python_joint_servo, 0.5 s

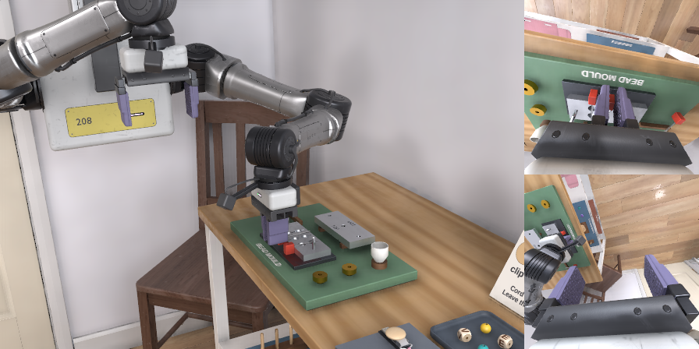R joints 100 2 -72 59 -90 111 -121, 591 24 324, 0 0 -100, 0 -100 0, 94. L joints 71 39 -73 92 75 -95 -38, 568 221 58, 0 0 -100, -100 -3 0, 11. Torso joints 324. Camera 1488 -138 527, -89 33 -33, 36 93 -5
right.servo_j([1.753, 0.038, -1.254, 1.035, -1.575, 1.941, -2.116])
right.gripper.move(0.094)
left.servo_j([1.239, 0.688, -1.275, 1.606, 1.314, -1.657, -0.671])
left.gripper.move(0.011)
torso.move(0.324)

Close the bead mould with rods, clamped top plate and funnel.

left.servo_j([1.232, 0.688, -1.277, 1.604, 1.309, -1.650, -0.672])
left.gripper.move(0.000)
